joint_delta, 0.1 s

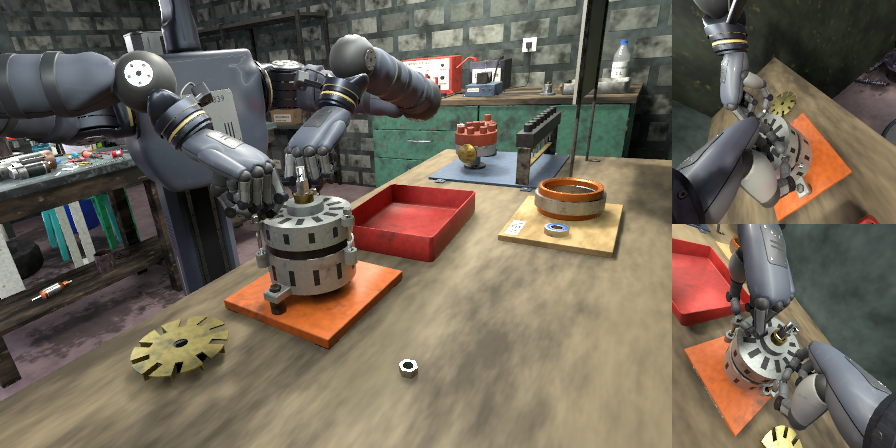R joints 108 51 -103 119 81 -53 33, 497 -113 142, 1 1 -100, 76 65 1, 0, tips 17 37 106, 18 57 109, 7 45 63, -10 42 56, -22 42 51. L joints 78 33 -67 109 90 -72 -6, 463 10 141, 0 0 -100, -19 98 0, 7, tips 17 -32 106, 18 -63 108, 6 -44 67, -10 -42 59, -22 -41 53. Torso joints 609. Camera 1002 -344 345, -75 55 -37, 62 78 -9

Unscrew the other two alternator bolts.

R499496499503496500507500t502517489i504482487m500500500r500500500l500500500 L499503501503501501499500t500500500i500499500m500500506r500502505l501501506
